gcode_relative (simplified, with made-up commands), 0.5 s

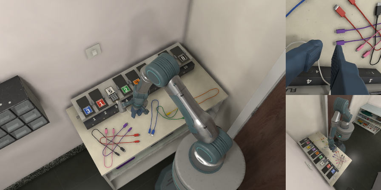R 487 146 937, 2 22 -97, 8 97 23, 21. Base. Camera -120 429 2403, 42 -24 -88, -55 -84 -3

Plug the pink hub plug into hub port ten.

G91 G1 X30.0 Y114.8 Z0.0 A0.3 B0.0 C-15.5 S20.9
